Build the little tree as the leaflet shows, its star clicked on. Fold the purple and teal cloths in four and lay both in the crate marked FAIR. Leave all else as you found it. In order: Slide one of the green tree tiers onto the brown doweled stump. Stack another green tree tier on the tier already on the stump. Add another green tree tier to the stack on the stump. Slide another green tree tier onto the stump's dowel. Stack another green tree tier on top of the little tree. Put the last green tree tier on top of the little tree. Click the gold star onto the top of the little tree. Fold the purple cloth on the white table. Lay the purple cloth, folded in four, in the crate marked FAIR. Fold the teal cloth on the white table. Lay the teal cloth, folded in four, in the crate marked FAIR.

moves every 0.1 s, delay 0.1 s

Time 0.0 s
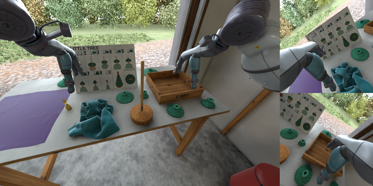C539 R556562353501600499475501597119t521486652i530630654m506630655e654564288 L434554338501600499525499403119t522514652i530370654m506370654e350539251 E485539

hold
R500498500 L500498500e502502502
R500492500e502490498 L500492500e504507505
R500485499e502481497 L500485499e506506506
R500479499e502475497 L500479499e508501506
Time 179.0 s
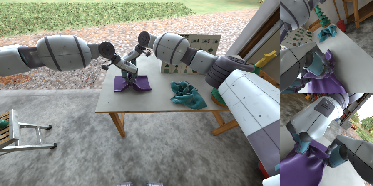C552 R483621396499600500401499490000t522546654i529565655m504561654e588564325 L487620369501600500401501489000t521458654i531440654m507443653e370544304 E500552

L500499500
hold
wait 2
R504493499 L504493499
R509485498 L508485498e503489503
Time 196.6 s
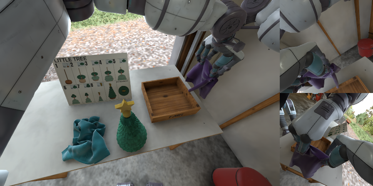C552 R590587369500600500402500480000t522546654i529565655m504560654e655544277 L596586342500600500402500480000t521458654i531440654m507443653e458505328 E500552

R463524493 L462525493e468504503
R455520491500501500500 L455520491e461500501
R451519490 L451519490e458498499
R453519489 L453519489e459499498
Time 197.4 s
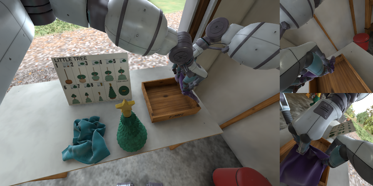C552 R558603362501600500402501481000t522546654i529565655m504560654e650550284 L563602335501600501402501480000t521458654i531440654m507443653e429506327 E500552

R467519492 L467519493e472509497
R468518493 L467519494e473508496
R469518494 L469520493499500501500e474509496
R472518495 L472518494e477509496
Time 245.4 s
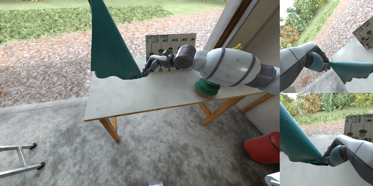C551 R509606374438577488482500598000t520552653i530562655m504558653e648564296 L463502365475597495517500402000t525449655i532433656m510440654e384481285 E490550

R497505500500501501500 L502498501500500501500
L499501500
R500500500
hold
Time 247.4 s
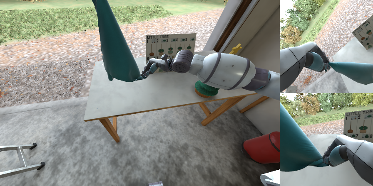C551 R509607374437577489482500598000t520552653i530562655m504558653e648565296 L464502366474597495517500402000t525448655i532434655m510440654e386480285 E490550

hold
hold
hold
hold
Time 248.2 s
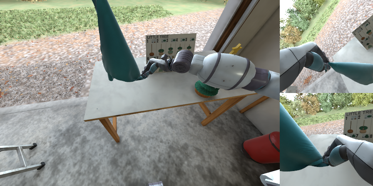C551 R509607374437577489482500598000t520552653i530562655m504558653e648565296 L464502366474597495517500402000t525448655i532434655m510440654e386480285 E490550

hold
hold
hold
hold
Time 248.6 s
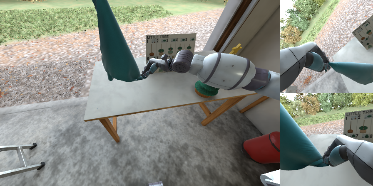C551 R509607374437577489482500598000t520552653i530562655m504558653e648565296 L464502366474597495517500402000t525448655i532434655m510440654e386480285 E490550

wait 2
Rt505533485i498477489m502492496
Rt503520491i499489495m502501498
Rt501495499i500508499m501515501
Rt501483500i500519500m501523502
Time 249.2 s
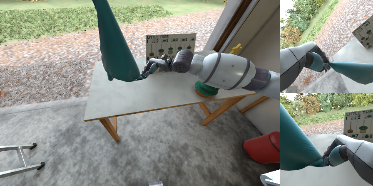C551 R509607374437577489482500598000t521553653i530564655m505560653e648565296 L464502366474597495517500402000t525448655i532434655m510440654e386480285 E490550

Rt500477501i500517501m501516500
Rt500483501i500514500m501514500
Rt500493500m500507500
Rt500499500m500504501
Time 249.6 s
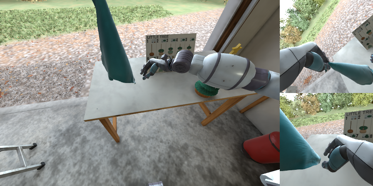C551 R509607374437577489482500598031t521531653i530582655m506582654e648565296 L464502366474597495517500402000t525448655i532434655m510440654e386480285 E490550

hold
hold
hold
hold
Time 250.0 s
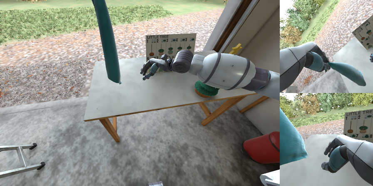C551 R509607374437577489482500598033t521531653i530584654m506584654e648565296 L464502366474597495517500402000t525448655i532434655m510440654e386480285 E490550

hold
hold
hold
hold
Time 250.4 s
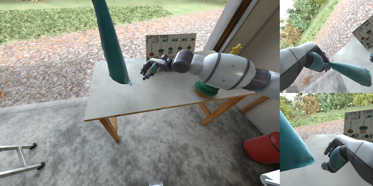C551 R509607374437577489482500598033t521531653i530584654m506584654e648565296 L464502366474597495517500402000t525448655i532434655m510440654e386480285 E490550

hold
hold
R502499500
R506497499
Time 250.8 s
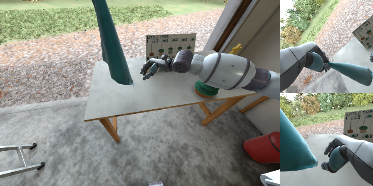C551 R509607374437577489482500598033t521531653i530584654m506584654e648565295 L464502366474597495517500402000t525448655i532434655m510440654e386480285 E490550

R511493499
R516490499
R522486499
R527483498
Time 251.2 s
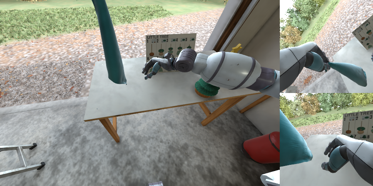C551 R514605373437577489483500598033t521531653i530584654m506584654e652561292 L464502366474597495517500402000t525448655i532434655m510440654e386480285 E490550

R530481498
R529483498
R525485498e514483483
R519488499
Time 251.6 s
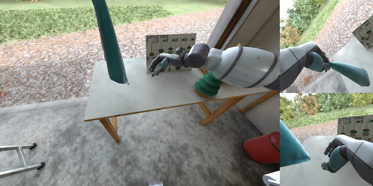C551 R526597373437577489483500598033t521531653i530584654m506584654e658555284 L464502366474597495517500402000t525448655i532434655m510440654e386480285 E490550

R514491499
hold
hold
R500500500
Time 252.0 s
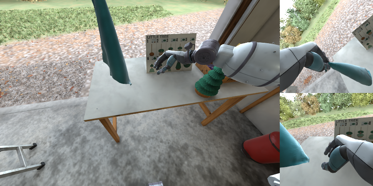C551 R530594372437577489483500598033t521531653i530584654m506584654e660552281 L464501366474597495517500402000t525448655i532434655m510440654e386480285 E490550

hold
hold
hold
hold
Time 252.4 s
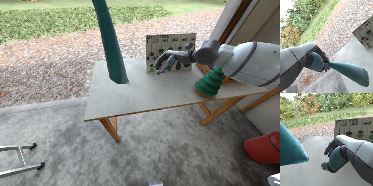C551 R531594372437577489483500598033t521531653i530584654m506584654e660552281 L464501366474597495517500402000t525448655i532434655m510440654e386480285 E490550

hold
hold
hold
hold
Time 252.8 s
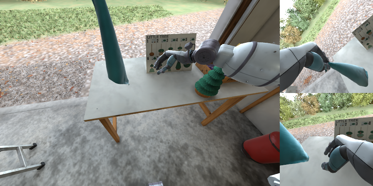C551 R531594372437577489483500598033t521531653i530584654m506584654e660552281 L464501366474597495517500402000t525448655i532434655m510440654e386480285 E490550

hold
hold
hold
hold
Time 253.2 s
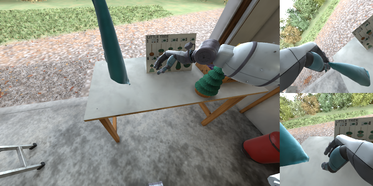C551 R531594372437577489483500598033t521531653i530584654m506584654e660552281 L464501366474597495517500402000t525448655i532434655m510440654e386480285 E490550

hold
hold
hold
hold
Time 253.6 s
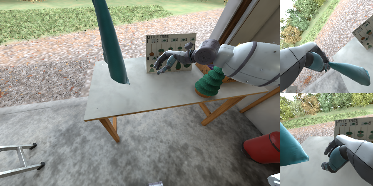C551 R531594372437577489483500598033t521531653i530584654m506584654e660552281 L464501366474597495517500402000t525448655i532434655m510440654e386480285 E490550

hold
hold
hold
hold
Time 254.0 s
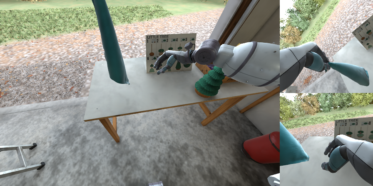C551 R531594372437577489483500598033t521531653i530584654m506584654e660552281 L464501366474597495517500402000t525448655i532434655m510440654e386480285 E490550

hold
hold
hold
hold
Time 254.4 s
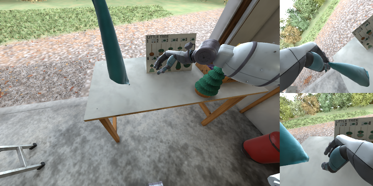C551 R531594372437577489483500598033t521531653i530584654m506584654e660552281 L464501366474597495517500402000t525448655i532434655m510440654e386480285 E490550

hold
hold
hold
R496499504500498501500 L500500500500502501500
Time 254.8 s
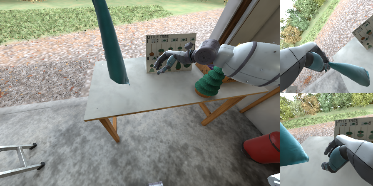C551 R531594372437577489483500598033t521531653i530584654m506584654e660552281 L464501366474597495517500402000t525448655i532434655m510440654e386480285 E490550

R492498507500496502500 L500500500501505502500
R488497512499494503500 L500500500501508503500
R485497515498493503500 L500501500501510504500
R481496519498491504500 L501500499501513505500
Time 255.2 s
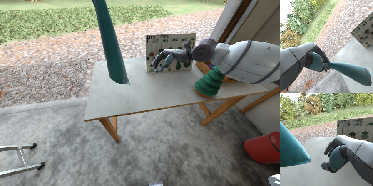C551 R526593376435574483475501597033t521531653i530584654m506584654e657555287 L464501366470595499508502400000t525448655i532434655m510440654e385481285 E490550

R478495520498489505500 L501501499501515506500
R477495522498488506500 L501500499502516506500
R476495523497488506500 L501501498502515506500e491502494
R477495523497488506500 L501500498502515506500
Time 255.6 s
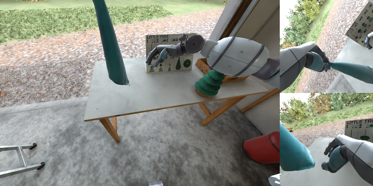C551 R517591384434569469460502591033t521531653i530584654m506584654e647561298 L464502365463592509486504401000t525448655i532434655m510440654e381482283 E490550

R476494522498488506500 L501500498501516506500
R477496521498489506500e467515529 L501501498501516506500
R476495521498489505500 L500501499501516506500
R479495520498490505500 L500501499502516506500
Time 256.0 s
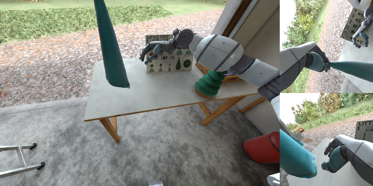C551 R506588393435561455443501582033t521531653i530584654m506584654e633567310 L464502365457588521462503408000t525448655i532434655m510440654e378484281 E490550

R481496517498491504500 L500500498502516506500
R486498513499493503500 L500500498502516506500e490505493
R490497509499495502500 L500500498502516506500
R495498505 L500500498502515505500
